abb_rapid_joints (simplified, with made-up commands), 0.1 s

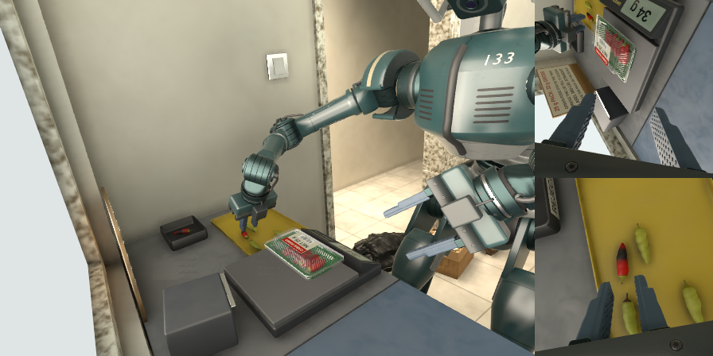R joints 60 45 -71 94 -133 112 134, 473 -336 61, -2 -52 -85, -100 3 0, 24. L joints 36 56 -45 133 68 -50 73, 396 75 175, 37 -74 -57, 1 61 -79, 60. Torso joints 328. Base. Camera 780 341 438, -47 -82 -32, -84 52 -12
T_ROB_R: MoveAbsJ [60.2,44.5,-71.2,94.4,-132.7,111.7,134.2], v10, fine, tool0;
T_ROB_R: g_MoveTo 24.4;
T_ROB_L: MoveAbsJ [36.2,56.2,-45.4,133.3,68.2,-50.0,72.9], v10, fine, tool0;
T_ROB_L: g_MoveTo 60.1;
Set_torso [327.8];
Set_base [0.0,0.0,0.0];

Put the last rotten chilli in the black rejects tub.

T_ROB_R: MoveAbsJ [61.1,47.1,-74.7,94.0,-131.8,107.4,133.7], v150, fine, tool0;
T_ROB_R: g_MoveTo 26.0;
T_ROB_L: MoveAbsJ [36.1,56.2,-45.5,133.3,68.1,-49.9,72.8], v10, fine, tool0;
